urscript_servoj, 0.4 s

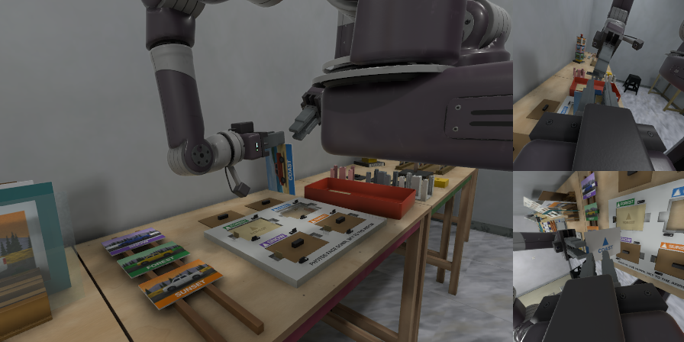R joints 11 34 8 134 -94 -51 83, 364 -69 256, 14 76 -63, 10 -64 -76, 15. L joints 9 70 3 117 -98 -93 -8, 364 15 247, 3 -100 7, -100 -3 3, 18. Torso joints 765. Base. Camera -60 475 300, 71 -67 -20, -69 -72 -3
servoj([0.1856, 0.5910, 0.1430, 2.3304, -1.6405, -0.8908, 1.4565]) # right
rq_move(213) # right
servoj([0.1630, 1.2290, 0.0462, 2.0375, -1.7166, -1.6183, -0.1433]) # left
rq_move(206) # left
set_torso([0.765])
set_base([0.000, 0.000, 0.0000])

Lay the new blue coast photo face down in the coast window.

servoj([0.2058, 0.7955, 0.1565, 2.1820, -1.7402, -1.1654, 1.5299]) # right
servoj([0.1180, 1.3319, 0.0494, 1.9291, -1.7347, -1.7968, -0.1697]) # left
rq_move(226) # left
set_base([0.000, 0.000, -0.0001])
